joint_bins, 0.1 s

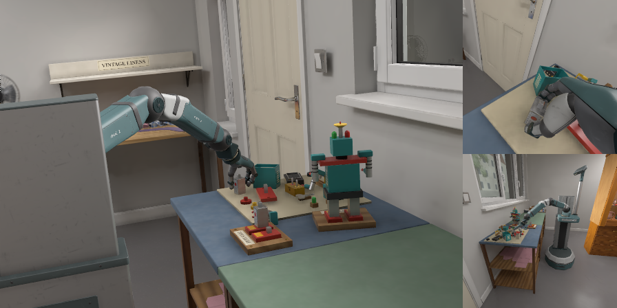R joints 50 65 58 16 32, 587 -577 44, 34 9 -94, 26 -97 0, 48, tips 15 16 125, 23 78 126, 6 78 125. Torso joints 561. Base. Camera -1144 -93 557, 94 -25 -22, -27 -96 -8

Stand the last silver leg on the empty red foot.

128 128 127 128 128 126 128 128 128 128 128 128 128 128 128 128 128 128 128
